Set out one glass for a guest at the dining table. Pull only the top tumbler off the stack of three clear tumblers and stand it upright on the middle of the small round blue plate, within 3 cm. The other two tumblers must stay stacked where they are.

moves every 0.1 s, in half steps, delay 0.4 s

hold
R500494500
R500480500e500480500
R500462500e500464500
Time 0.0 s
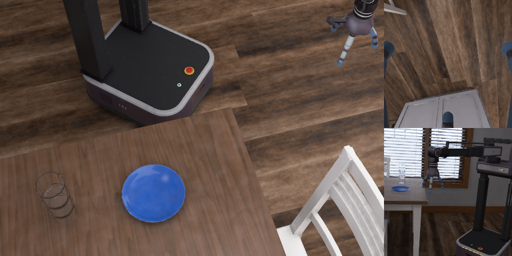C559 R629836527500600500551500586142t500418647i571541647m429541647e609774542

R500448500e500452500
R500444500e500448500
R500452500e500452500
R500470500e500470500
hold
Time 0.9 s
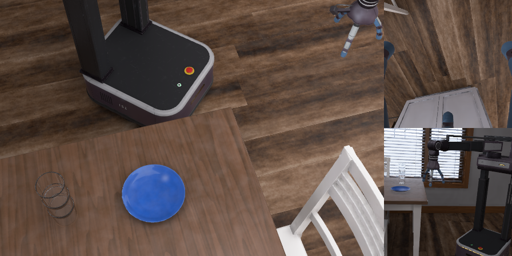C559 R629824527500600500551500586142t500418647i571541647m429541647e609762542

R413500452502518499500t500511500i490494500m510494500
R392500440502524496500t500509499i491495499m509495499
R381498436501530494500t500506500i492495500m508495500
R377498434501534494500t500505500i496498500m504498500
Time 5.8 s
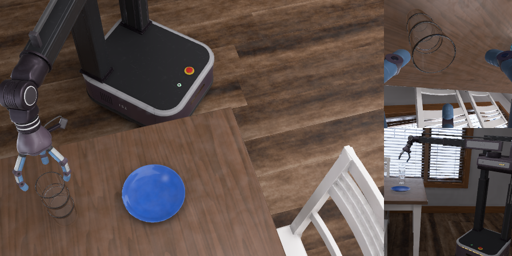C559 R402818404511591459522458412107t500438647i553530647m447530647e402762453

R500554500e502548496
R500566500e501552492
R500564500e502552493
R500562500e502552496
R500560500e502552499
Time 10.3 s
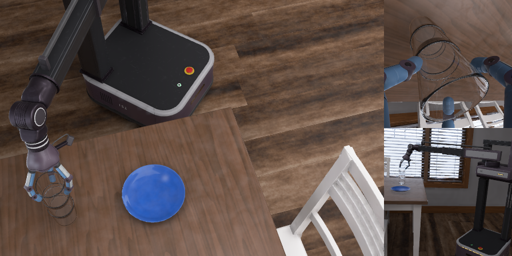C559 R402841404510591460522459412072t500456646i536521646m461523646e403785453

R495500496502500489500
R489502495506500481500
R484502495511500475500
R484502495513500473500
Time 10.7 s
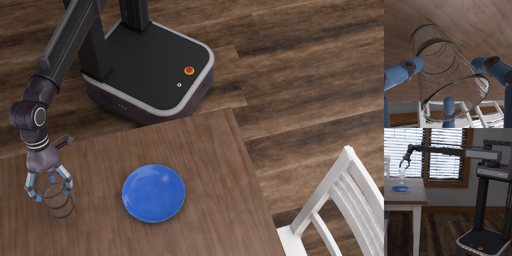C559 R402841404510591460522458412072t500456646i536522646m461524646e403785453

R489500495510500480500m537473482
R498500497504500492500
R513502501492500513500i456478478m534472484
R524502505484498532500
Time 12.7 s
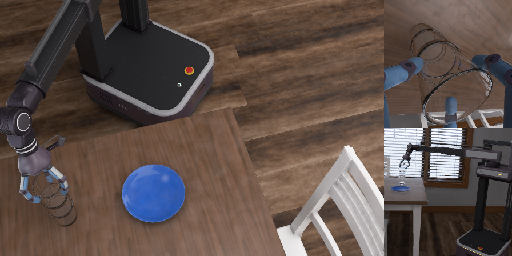C559 R402842405512592462522460411071t500457645i537522646m462525646e399785451

R485500493497502485500i469472484m545477479
R474498492499502461500
R469498488507502448500
R472498488515500449500i466472482m544475478
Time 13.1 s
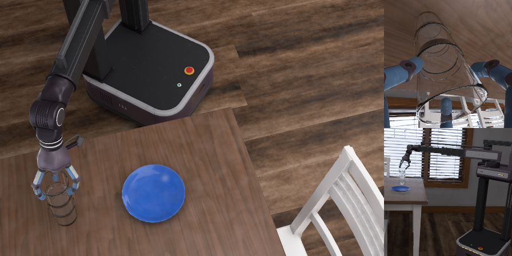C559 R405842405495592460530464412071t500457645i531524643m457521647e414786454

R481498491512500466500i462473479m540474480
R492498496504500485500i458475478m536473483
R513500501491500511500t500532490i457477478m533473485
R525500504482498533500
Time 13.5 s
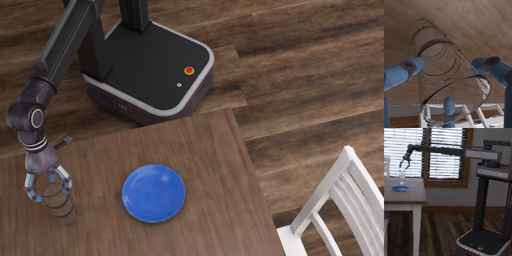C559 R400842404519592465518462409071t500457645i538521647m464525645e396785449

R532502506484498549500i456476477m533472485
R527500503491498551500m536472483
R520498500496498538500i461474479m540472480
R506500495496498515500i466473482m543475479
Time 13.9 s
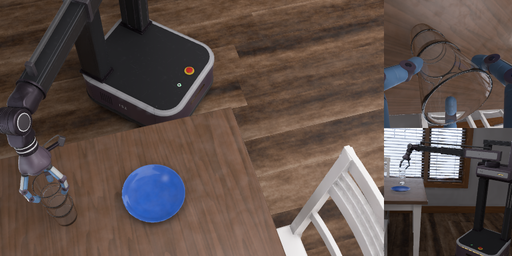C559 R401842405515592464520461410071t500457645i538521647m464525645e399785451

R486500495497500485500i469473484m544477479
R474498492496502461500
R467498489505504449500i468472484m545476478
R471498487513502451500
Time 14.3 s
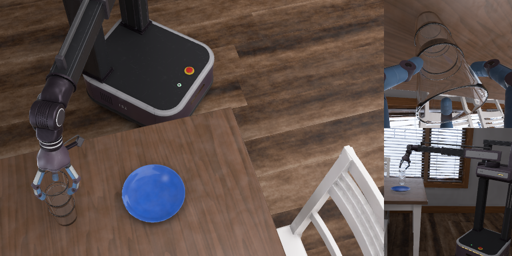C559 R405842405495592461530464412071t500456645i531523644m457521647e414785453

R480496490512500466500i462473479m540474480
R492498493504500485500i458475477m535473483
R513500501490500510500i457477478m533472485
R526500506479498533500
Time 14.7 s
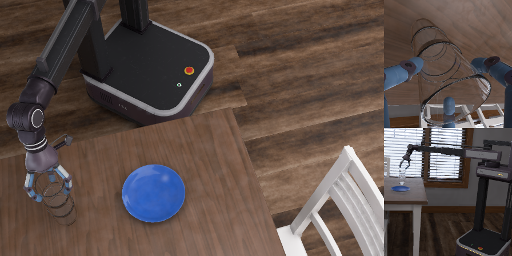C559 R400842405519592465518462409071t500457645i538520647m464525645e396785450

R532500506484496549500i456476476m533471484
R527500503491498551500
R519498499496498538500i462474479m539472480
R508500497496500515500i466473483m542475480
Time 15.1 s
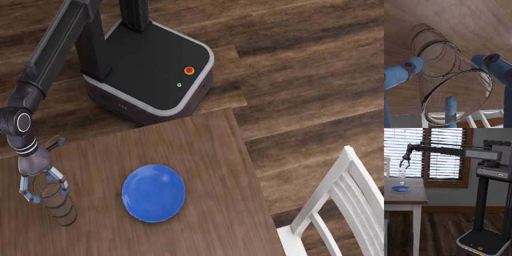C559 R401842405515592463520461410071t500457645i538521647m464525645e399786451

R488500494497500485500i469473484m544477479
R474498492496502461500
R467498489505504449500i469472484m545476478
R471496487512502449500i466472482m543475479
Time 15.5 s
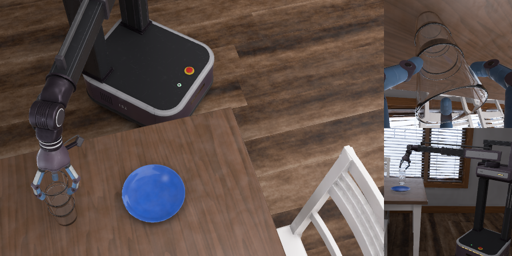C559 R405842406494592461530465412071t500456645i531523643m457521647e414785453

R482496489511500465500i462473480m540473481
R492498493504500485500i458475477m535473483
R513498501489500513500
R525498504480498534500i457476477m533472484
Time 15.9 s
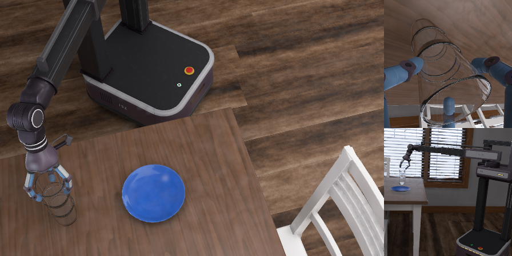C559 R400842405519592465518462409071t500456645i538520647m464525645e396785450

R532500506483496547500
R527500503491498551500
R519498499496498538500i462474480m539472481
R506498495496500515500i466474482m541474480
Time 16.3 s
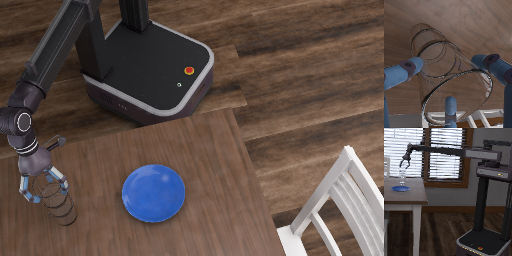C559 R401842405515592463520461410071t500456645i538520647m464524645e399785451

R488500494495500484500i468473484m543476479
R474498492496502461500
R469498488505502449500i469472484m545476478
R471496487513502451500i466472482m543475479
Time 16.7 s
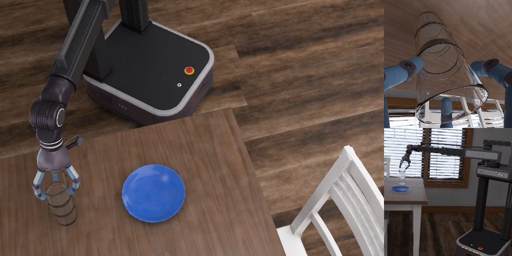C559 R405842406495592461530464411071t500456645i532522644m458521647e414785453

R480496490511500465500i462473479m539473480
R492496493503500483500i458475477m535472483
R513498501488500511500i457477478m533472485
R525498504480498534500
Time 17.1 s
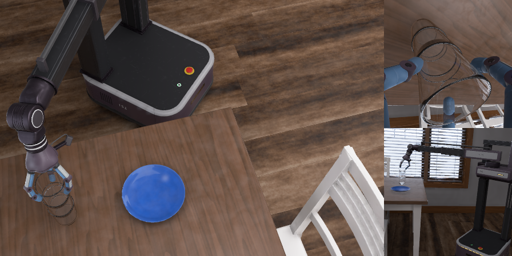C559 R400842405519592466519462409071t500457645i538520647m464524645e396785449

R534500505484498549500
R528500502491498551500i459475477m536471482
R520498500494498536500i462474479m539472480
R505498496496498515500i466473482m543474479
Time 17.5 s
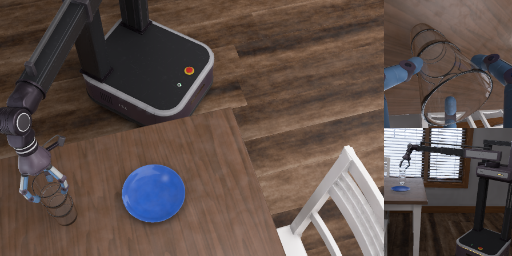C559 R401842405515592463520461410071t500457645i537521647m463524645e399785451

R486500495494500485500i469473484m544476479
R476496491494502465500
R479496491494502468500
Ri466473482
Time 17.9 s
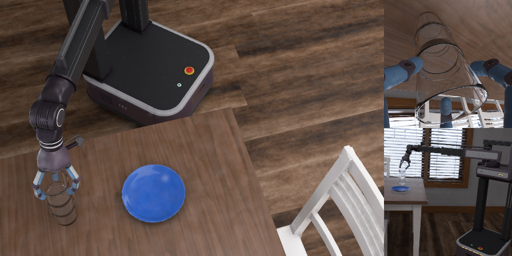C559 R405842406495592461530465411070t500456645i531522644m457520647e414785453

R499496496i463473479
hold
hold
R500496497
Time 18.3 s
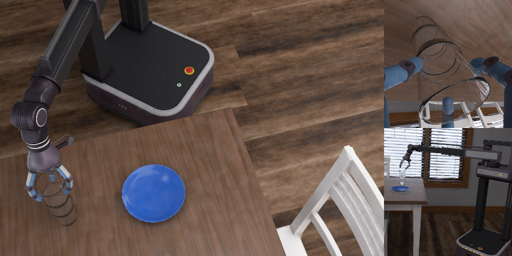C559 R402842405510591461523460411071t500456645i536521646m461523646e403786453

R500498497
R500500497
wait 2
R501498494
R501498494496500498500
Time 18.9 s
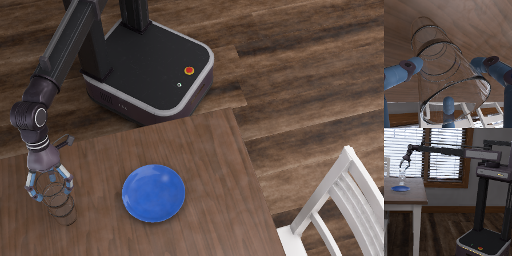C559 R402842405510592461523460411071t500456645i536521646m461523646e403786453

Ri460476479m540475481
hold
R499498496496500495500
R494498495499500486500
R487498492502500476500
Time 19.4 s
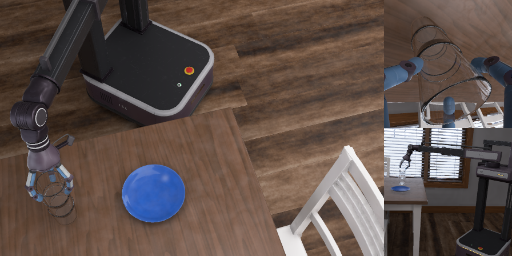C559 R402842405510592461523460411071t500457645i536521646m462524646e403786453

R484498492509500471500
R487498492510500473500
R492500493m537473483
R503500498498500497500
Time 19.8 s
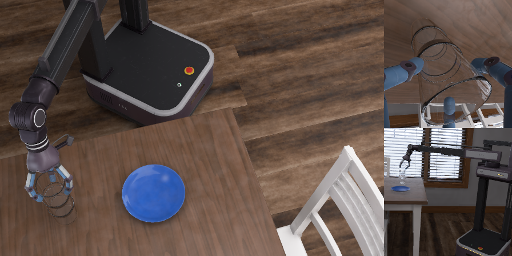C559 R401842405513592462521460411071t500457645i536522647m462525646e399786451

R516500501486500518500i457478477m534473484
R527500503483498537500
R531502502487498549500i458476478m537474483
R526500501493498548500i460475479m540475481
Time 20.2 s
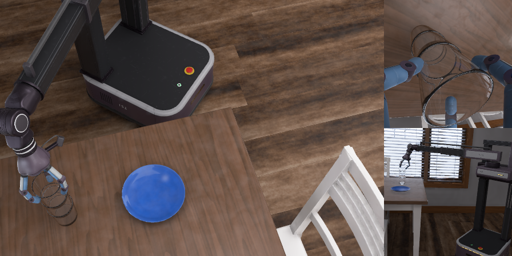C559 R399842404524591467516463409070t500457645i538521647m465525645e393786448

R516498498495498531500i465473481
R501500494496500508500i465474482m544476480
R481500491496502478500
R470498490498502457500
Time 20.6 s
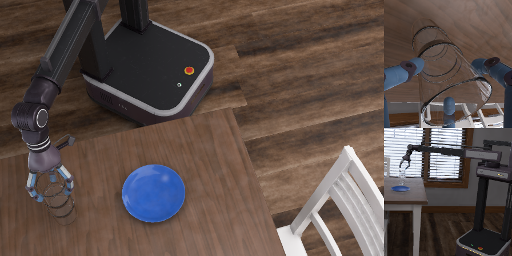C559 R403842405501592461526462411070t500458644i533524645m459523647e411786453

R468498486508502447500
R475496489513500453500i463474480m542475480
R484496492510500470500i460475478m539473481
R499498496500500493500i457477477m535472484
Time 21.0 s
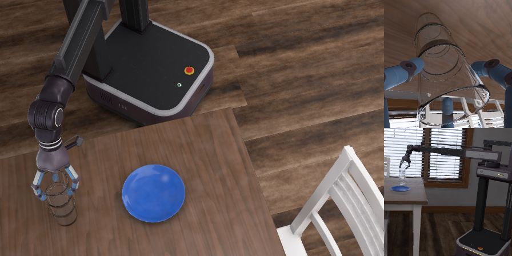C559 R403842405503592461526462411070t500458644i532524645m459523647e405786453

R518498501486500518500
R528500504480498537500i456479477m533471485
R532500504485496551500i456477476
R526500501493498548500m538472482
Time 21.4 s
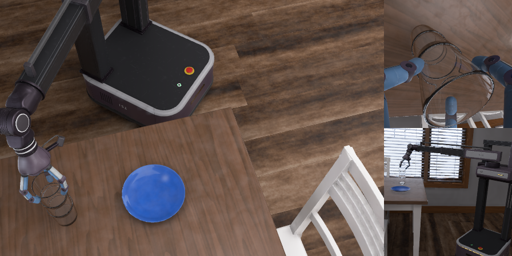C559 R399842404524592467516463408070t500458644i538521647m465526645e393786448

R517498500495498531500i463475479m542473480
R502498496496500505500i467474482m545476479
R482498493495502476500
R472496488500502456500
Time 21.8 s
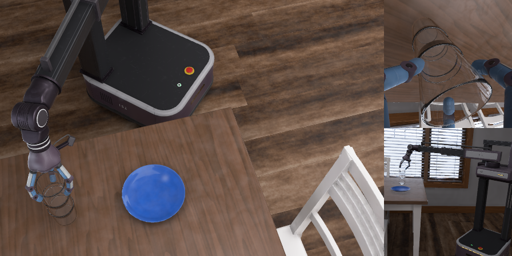C559 R403842405501592461527462411070t500458644i531525645m458522647e411786453

R468498486508502447500m546476479
R475496489512500452500i464474480m544475479
R484496492509500469500i461474478m540474481
R499498496499500491500i459477478m537473484
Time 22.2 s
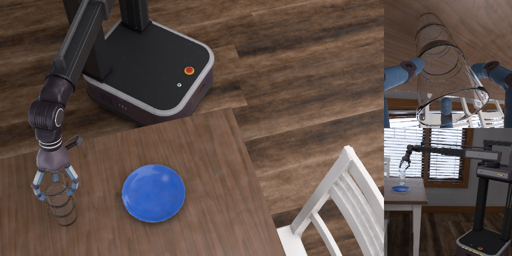C559 R403842406502592461526462411070t500458644i531525645m457522647e405786453

R518498501486500518500i457478477m535473485
R531500505480498537500
R532500504487498549500i457476476m536472484
R526498501493498548500i459475477m539473482
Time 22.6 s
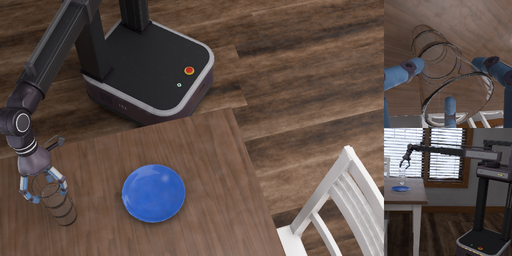C559 R399842404523592467516463408070t500458644i537522647m464525645e393786448

R516498498495498531500i463474479m543474480
R502498496496500505500i467474481m546477479
R482498493495502476500
R471496491497502455500
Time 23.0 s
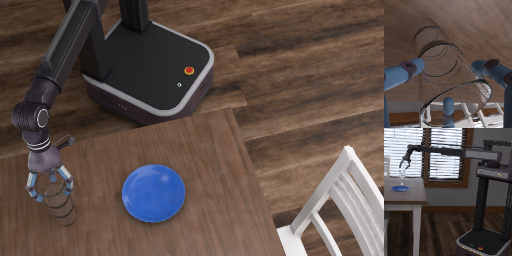C559 R403842405501592461527463411070t500458644i531525645m457522647e411786453

R468498486507502445500
R473496487512500452500i465473480
R486496491509500469500i462475478m540474481
R500498497499500491500i459476477m537473484
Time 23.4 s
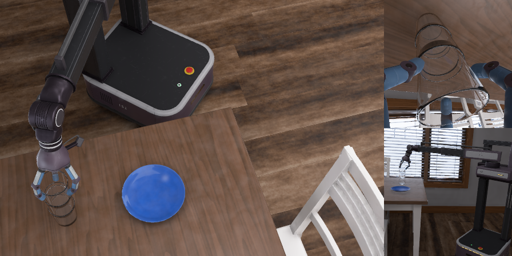C559 R402842405506592461524461411070t500458644i531525645m458523647e405786453

R518498501486500518500
R528498504480498537500i458478477m535473485
R534500505485496551500i457477476m536473484
R526498501493498548500i459476476m539473482
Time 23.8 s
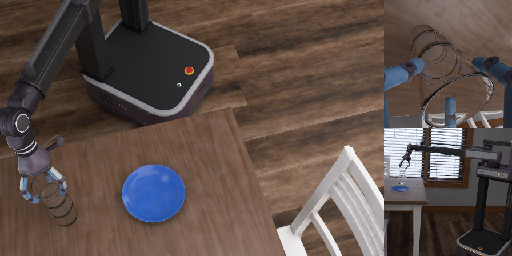C559 R399842404523592467516463408070t500458644i537522647m464525645e393786448

R516498498495498531500i463474479m543474480
R501498494495500504500i467474482m545477480
R482498493494500475500
R471496491497502455500
